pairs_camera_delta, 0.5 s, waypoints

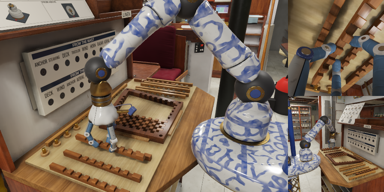R -124 155 668, 2 91 42, -42 39 -82, 35, tips 0 -8 145, 29 18 147, -29 18 147. Base. Camera 487, -2 -90 -43

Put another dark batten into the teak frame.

position x=+78 y=-95 z=+158 rotation rx=-2.8 ry=-1.9 rz=+1.5 grip=-15 thumb thumb_x=+0 thumb_y=+9 thumb_z=-5 index index_x=-3 index_y=-7 index_z=-2 middle middle_x=+3 middle_y=-7 middle_z=-2 | base forward=+0 left=+0 turn_left=+0.0
